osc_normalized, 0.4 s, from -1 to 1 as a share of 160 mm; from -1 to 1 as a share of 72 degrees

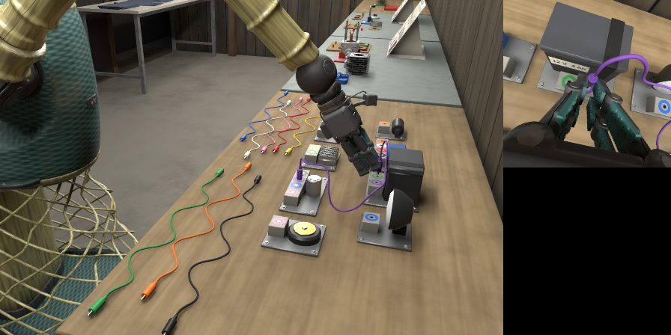R 931 -228 74, 55 -11 -83, -23 -97 -2, 12. Base. Camera 755 -1140 501, -8 89 -44, 100 10 0

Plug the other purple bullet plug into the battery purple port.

[0.001, 0.002, -0.118, 0.002, -0.006, 0.003, 1.00, 0.000, 0.000, 0.000]
